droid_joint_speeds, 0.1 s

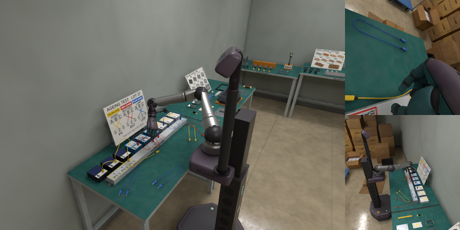R joints 49 67 75 86 -26 80 -119, 502 39 156, 16 17 -97, -75 66 0, 12, tips 15 28 125, 15 66 125, 6 43 74, -10 40 66, -21 39 59. Torso joints 686. Base. Camera -328 1086 1040, 47 -75 -47, -85 -53 0

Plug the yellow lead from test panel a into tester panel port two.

[0.48, -0.23, -0.13, 0.66, 0.08, -1.31, 0.78, 0.87, 0.000, 0.000, 0.000, 0.000, 0.000, 0.000, 0.000, 0.000, 0.000, 0.000, 0.000, 0.000, 0.000, 0.000, 0.000, 0.000, 0.000, 0.000, 0.00]
